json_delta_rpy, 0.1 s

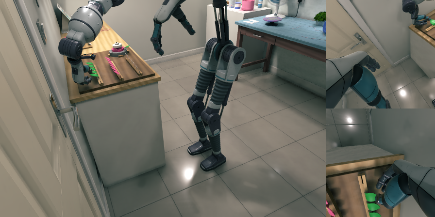R 730 -155 880, -44 -77 -47, 54 19 -82, 15, tips 21 40 153, 33 76 155, 9 76 155. L 419 351 1148, -30 0 -96, -96 0 30, 119, tips 22 14 152, 30 -130 154, 6 -130 154. Base. Camera 780 1089 1398, -30 -77 -56, -91 41 -7

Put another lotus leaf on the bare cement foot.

{"right": {"position": {"x": -1.2, "y": -1.8, "z": -0.9}, "rotation": {"roll": -0.6, "pitch": 1.0, "yaw": 0.0}}}
